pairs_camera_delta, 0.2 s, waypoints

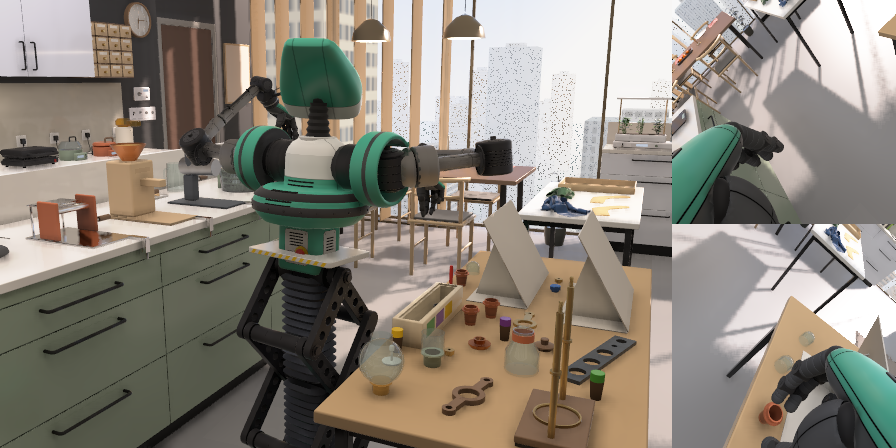R 296 -40 2143, 0 98 20, 49 -18 85, 30, tips 15 24 124, 23 69 125, 6 69 125, -10 40 66, -22 39 60. L -182 -307 2355, 0 98 22, -59 18 -79, 96, tips 15 12 123, 21 -106 124, 4 -106 125, -13 -107 122, -28 -104 102. Base. Camera 1470, 0 -98 -21

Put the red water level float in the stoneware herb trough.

R: position x=+28 y=+39 z=-8 rotation rx=+0.2 ry=-3.7 rz=-0.8 grip=+1 thumb thumb_x=+0 thumb_y=+0 thumb_z=+0 index index_x=+0 index_y=+0 index_z=+0 middle middle_x=+0 middle_y=+0 middle_z=+0 ring ring_x=+0 ring_y=+0 ring_z=-1 little little_x=+0 little_y=+0 little_z=-1 | L: position x=+0 y=+0 z=+0 | base forward=+0 left=+0 turn_left=+0.0
